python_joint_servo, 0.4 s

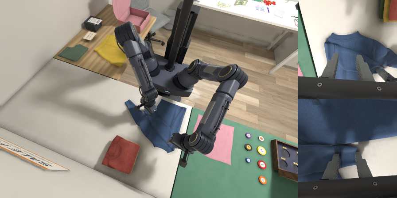R joints -23 43 8 105 -32 47 82, 408 -12 17, 0 0 -100, -47 -88 0, 32. L joints 6 41 9 64 -9 77 -2, 579 197 136, -3 -31 -95, -10 -95 31, 35. Torso joints 418. Base. Camera 769 96 864, -47 -14 -87, -39 92 6
right.servo_j([-0.403, 0.753, 0.146, 1.827, -0.556, 0.829, 1.437])
right.gripper.move(0.032)
left.servo_j([0.098, 0.721, 0.164, 1.121, -0.149, 1.338, -0.034])
left.gripper.move(0.035)
torso.move(0.418)
base.move(0.000, 0.000, 0.000)

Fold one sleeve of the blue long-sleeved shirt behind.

right.servo_j([-0.404, 0.759, 0.142, 1.830, -0.559, 0.819, 1.441])
right.gripper.move(0.022)
